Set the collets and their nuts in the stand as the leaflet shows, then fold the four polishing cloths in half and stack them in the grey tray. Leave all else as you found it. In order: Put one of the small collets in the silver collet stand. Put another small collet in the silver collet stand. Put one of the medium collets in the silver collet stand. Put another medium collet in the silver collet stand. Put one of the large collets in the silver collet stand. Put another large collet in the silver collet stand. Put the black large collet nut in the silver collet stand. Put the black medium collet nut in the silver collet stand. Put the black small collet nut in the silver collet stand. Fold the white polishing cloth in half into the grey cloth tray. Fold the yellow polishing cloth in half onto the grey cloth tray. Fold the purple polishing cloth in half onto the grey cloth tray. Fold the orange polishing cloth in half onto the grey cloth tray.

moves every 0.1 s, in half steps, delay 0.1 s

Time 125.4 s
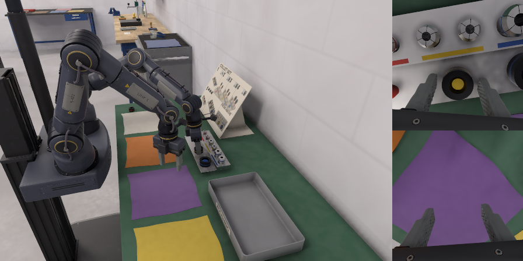C530 R475659454500600501587500451065e424544432 L503675509514599500502500400057e435582548

L467442531500494500500
L451458553500490500500
L437478569498488501500
L431492578499486503500
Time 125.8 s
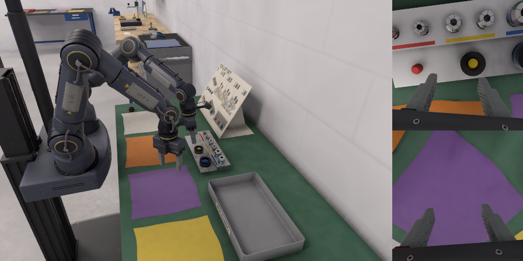C530 R475659454500600501587500451065e424545432 L493666519514599501508500400057e427570556

L429496581499486503500
L428496580499486503500
L428496580499486503500e451464553
L427496578501486502500e449468550
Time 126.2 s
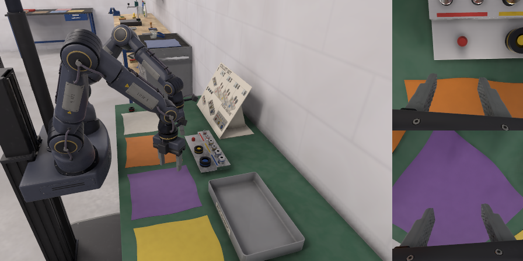C530 R475659454500600501587500451065e424545432 L479665535512599502519499402057e417561567

L426496581501486502500
L428496580499486503500
L429496579499486503500
L428496580499486503500
